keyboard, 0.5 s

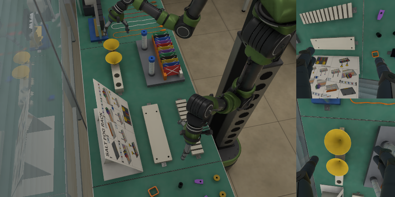R -192 1110 1232, -9 99 -4, 93 10 35, 122, tips 0 -70 146, 12 69 147, -12 69 146. L 144 1036 494, -16 96 23, -1 23 -97, 126, tips 0 75 145, 12 -74 147, -12 -74 147. Base. Camera 1299, 0 83 56, 100 0 0

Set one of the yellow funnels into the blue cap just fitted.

R> a26 f46 s4 k1 q1 j2
